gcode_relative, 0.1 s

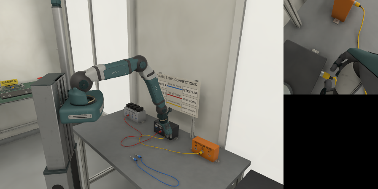R 565 242 870, -7 62 -78, 39 -70 -59, 14, tips 17 26 106, 18 67 108, 7 43 74. Base. Camera 276 -1020 1625, 9 94 -33, 100 -10 -1

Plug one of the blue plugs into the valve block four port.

G91 G1 X-13.0 Y-11.6 Z3.7 A-1.4 B-1.8 C7.6 S14.6
